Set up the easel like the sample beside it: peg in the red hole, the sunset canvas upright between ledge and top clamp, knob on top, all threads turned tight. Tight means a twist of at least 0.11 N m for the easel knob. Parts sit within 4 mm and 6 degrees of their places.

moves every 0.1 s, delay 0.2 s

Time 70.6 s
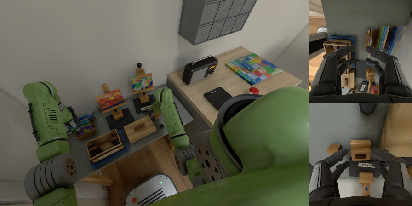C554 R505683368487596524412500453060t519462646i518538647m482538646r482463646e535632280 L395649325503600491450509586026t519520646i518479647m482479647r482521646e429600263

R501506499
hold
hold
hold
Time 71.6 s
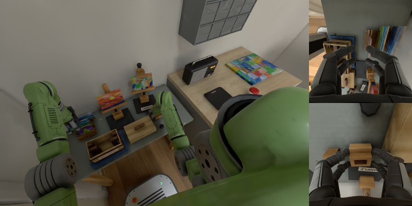C554 R505687368487596524412500453050t519468646i518533647m482533647r482467647e535632279 L395649325503600491450509586026t519520646i518479647m482479647r482521646e429600263

R500500499t500522493i500467488m500468489r500532489
Rt500528490i500460483m500460484r500540484
Rt500526491i500464486m500464486r500537486
R500499499t500523493i500466488m500466488r500534488
Rt500522493i500468489m500468489r500532489
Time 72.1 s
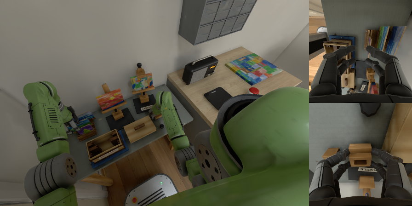C554 R505687368487596524412500453046t519469646i518531646m482531646r482469646e535633279 L395649325503600491450509586026t519520646i518479647m482479647r482521646e429600263

Rt500520494i500469490m500470490r500530490
Ri500470490m500471490r500529490
R500492499t500519495i500471491m500472491r500528491
R500480499i500472491
R496466501501499501500
R488454503
R479447506
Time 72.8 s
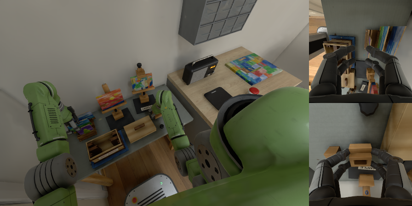C554 R504682368487596524412500453046t519469646i518531646m482531646r482469646e535631280 L395649325503600491450509586026t519520646i518479647m482479647r482521646e429600263

R473445507500499500500m500473491
R469445507
R467445507
R465446507500499501500
